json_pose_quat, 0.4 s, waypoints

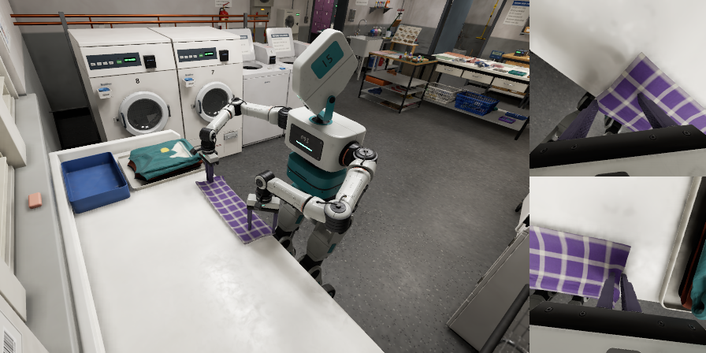R 434 -365 864, 1 1 -100, 2 -100 -1, 14. L 407 78 864, 0 0 -100, 73 -68 0, 92. Base. Camera 934 754 1731, -50 -65 -57, -81 58 6
{"right": {"position": [0.434, -0.365, 0.864], "rotation": [0.006, -1.000, -0.008, -0.004], "gripper": 0.014}, "left": {"position": [0.407, 0.078, 0.864], "rotation": [0.000, -0.917, -0.399, -0.001], "gripper": 0.092}, "base": [0.000, 0.000, 0.000]}

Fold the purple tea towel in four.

{"right": {"position": [0.433, -0.357, 0.861], "rotation": [0.008, -1.000, -0.008, -0.003], "gripper": 0.004}, "left": {"position": [0.407, 0.077, 0.863], "rotation": [0.000, -0.917, -0.398, -0.001]}}
